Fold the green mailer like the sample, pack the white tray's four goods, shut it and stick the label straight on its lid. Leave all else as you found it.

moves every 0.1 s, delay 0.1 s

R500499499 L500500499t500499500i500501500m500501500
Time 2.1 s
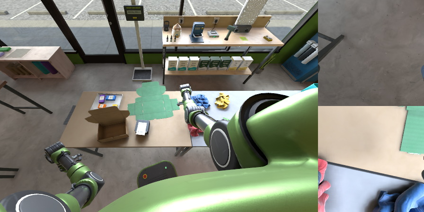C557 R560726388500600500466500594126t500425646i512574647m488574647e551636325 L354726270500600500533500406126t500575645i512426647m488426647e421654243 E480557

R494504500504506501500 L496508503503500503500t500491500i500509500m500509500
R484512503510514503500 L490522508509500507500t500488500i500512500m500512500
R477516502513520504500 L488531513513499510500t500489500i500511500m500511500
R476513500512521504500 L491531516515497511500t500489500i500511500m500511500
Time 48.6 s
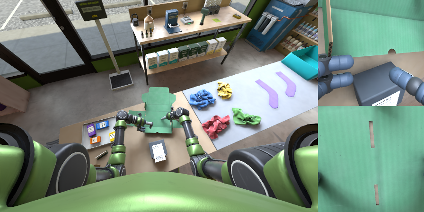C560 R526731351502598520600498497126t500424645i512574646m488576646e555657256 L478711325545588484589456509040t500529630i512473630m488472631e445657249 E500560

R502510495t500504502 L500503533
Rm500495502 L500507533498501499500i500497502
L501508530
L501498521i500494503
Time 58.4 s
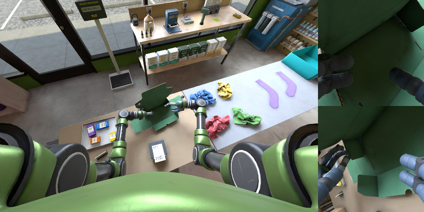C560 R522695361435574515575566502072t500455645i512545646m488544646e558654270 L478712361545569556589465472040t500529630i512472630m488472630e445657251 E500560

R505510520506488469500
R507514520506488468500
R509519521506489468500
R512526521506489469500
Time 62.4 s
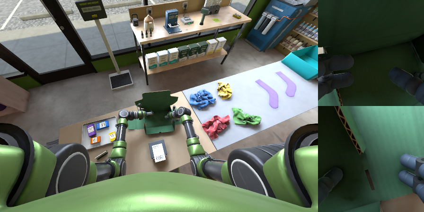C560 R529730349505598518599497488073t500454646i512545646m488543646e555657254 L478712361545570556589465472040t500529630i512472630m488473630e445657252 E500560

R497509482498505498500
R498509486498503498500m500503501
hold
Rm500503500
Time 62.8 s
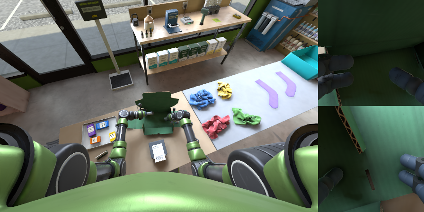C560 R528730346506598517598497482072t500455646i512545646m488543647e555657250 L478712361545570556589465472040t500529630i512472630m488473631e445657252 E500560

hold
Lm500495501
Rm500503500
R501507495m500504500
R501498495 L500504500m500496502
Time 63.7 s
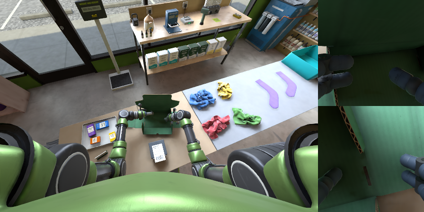C560 R529724343503599516599500483075t500454646i512545646m488547647e556657246 L478712361545570556589465472040t500529630i512472630m488473630e445657252 E500560

R504455471501499528500
R503452468501499535500
R501452469502498539500m500499500
R498456473502498540500
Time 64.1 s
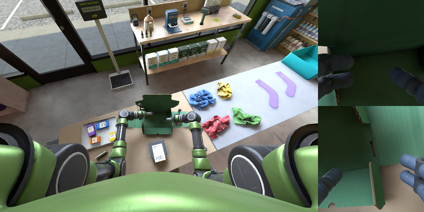C560 R529710334471594517593532484073t500454645i512545646m488545647e554656236 L478713361544570556590466471040t500529630i512472630m488473630e444657252 E500560

R495462477502498539500 Lm500495503
R492471482502498538500 L501505499
R490480487502498536500
R489492492502498536500 Lm500494503
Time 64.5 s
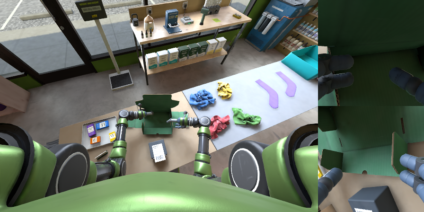C560 R526699327435574518573568487073t500454645i512545646m488545647e551656234 L478713361544570556590466471040t500529630i512472630m488473630e445657252 E500560

R489501496502499534500
R492507501502499526500
R495509505
R498506510 Lm500494503
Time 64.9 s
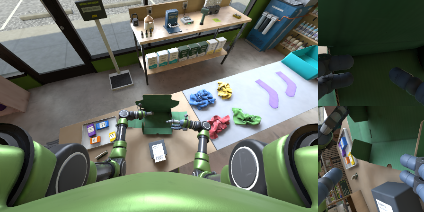C560 R522699327415549518548587490073t500454645i512544647m488545647e552656239 L478713361544570556590466472040t500529630i512472630m488473630e445657252 E500560

R498502513
R499499515
R499498516
R499498517
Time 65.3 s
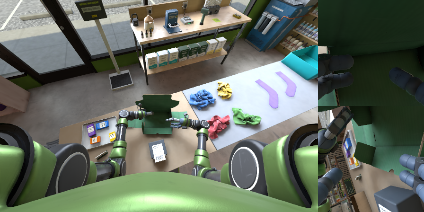C560 R522700331414548518547587490073t500454645i512544647m488544647e553657243 L478713361544570556590466472040t500529630i512472630m488473631e445657252 E500560

R499499517
R499500517
R499501517
R499502517
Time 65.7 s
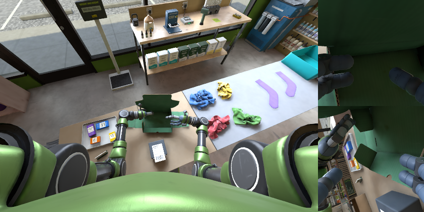C560 R522699337414549518547587490072t500454645i512544647m488543647e555657248 L478713361544570556590466471040t500529630i512472630m488473631e445657252 E500560

R498502516 Lm500493503
R499502511m500502500
R499501506m500503500
hold
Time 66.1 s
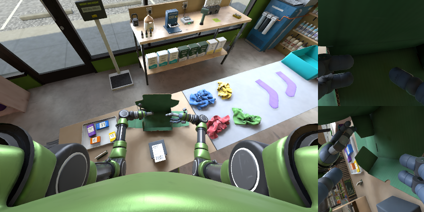C560 R521700341414549518548587490072t500454645i512544647m488542647e556657252 L478713361544570556590466471040t500529630i512472630m488473631e444657252 E500560

hold
Rm500504500
hold
R500502503500501500500m500504500
R500503509500502500500m500505500
R499506515
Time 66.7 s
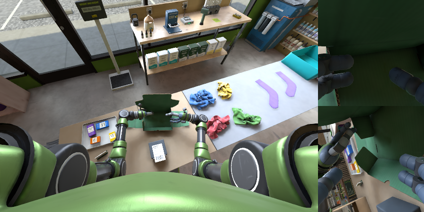C560 R522700342415549518548587489072t500454645i512544647m488543647e556657252 L478713361544570556590466471040t500529630i512472630m488473631e445657252 E500560

R499508518
R499510519 Lm500493503
R499511519m500507500
R499512518
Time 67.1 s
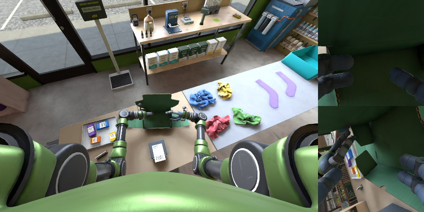C560 R522702348415549519548587489071t500454645i512544647m488541647e557657258 L478713361544570556590466471040t500529630i512472630m488473631e444657252 E500560

R498514517
R498516514m500509499 L500504499
R498519510 L500501499
R498518506m500510499 L500500499
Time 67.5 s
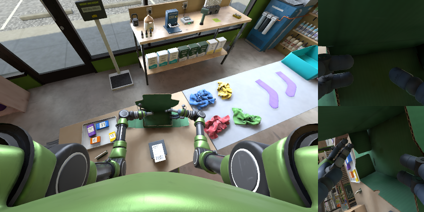C560 R521706353415549519548587489071t500454645i512544647m488541646e559655265 L478712361544570556590466472040t500529630i512472630m488472631e445657252 E500560

Rm500511499 L500500499
Rm500512500
Ri500508500m500515500
Ri500510500m500517500 Lm500498500
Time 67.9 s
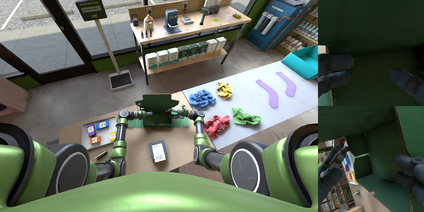C560 R522708354415550519548587489066t500454645i512537646m488537646e560655267 L478712361545569556589465471042t500529630i512472630m488469633e445657252 E500560

Ri500511501m500519500
Ri500513501m500520500 Lm500499500
Ri500514500m500521499 Lm500499500
Ri500515500m500522499 Lm500500499
Ri500516500m500523499 L500499500m500501499
Ri500517500m500524498 L500490500
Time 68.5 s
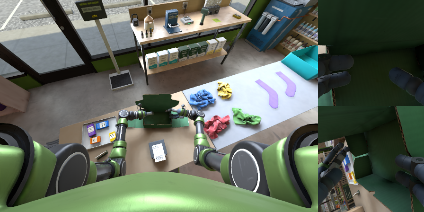C560 R522708354415550519548587489068t500454645i512539646m488539647e560655267 L478712361545569556589465471041t500529630i512472630m488470631e445657252 E500560

Ri500518500m500524498 L500482500m500501500
Ri500518499m500524497 L497479499498500500500m500502500
Ri500519499m500525497 L491482497496500500500
Ri500520499m500525497 L481486495492500500500
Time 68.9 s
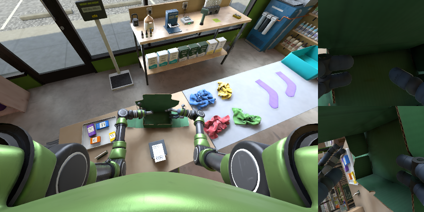C560 R522708354416550520549587489069t500454645i512540647m488541647e560655267 L477707361545570555589464472041t500529630i512472630m488471631e445657251 E500560

Ri500520499m500525497 L470488493488500500500
R498509498500500502500i500520499m500525497 L454487493482499500500
Ri500521498m500525496 L440486492476499501500
Ri500521498m500526496 L429484492472499501500
